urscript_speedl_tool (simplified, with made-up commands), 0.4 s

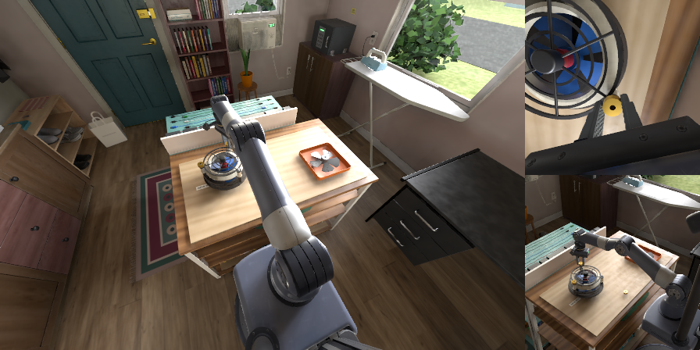R -185 633 707, -1 100 0, -72 0 69, 28. Base. Head -22 52. Camera 796, 0 79 62, 100 0 0

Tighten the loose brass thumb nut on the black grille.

speedl(in_tool([0.002, 0.000, 0.001, -0.02, 0.00, 2.08]), a=5)
rq_move(208)
set_base([0.000, 0.000, 0.000])
set_head([0.00, 0.00])
